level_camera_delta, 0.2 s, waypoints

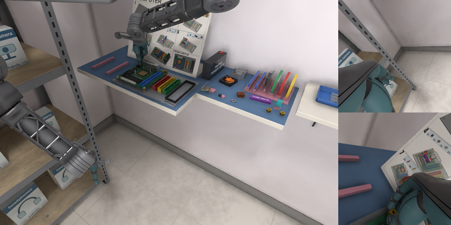R -142 450 932, 0 100 -1, -2 1 100, 9, tips 15 34 124, 24 57 125, 6 60 125, -10 40 66. L -305 732 499, 0 100 -1, 34 -1 -94, 96, tips 15 12 123, 21 -106 124, 4 -106 125, -13 -107 122. Camera 1364, 0 64 77, 100 0 0

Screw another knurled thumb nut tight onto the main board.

R499500501500550500491t503525490i498489495m499489494r500500497 L498500499500500500500
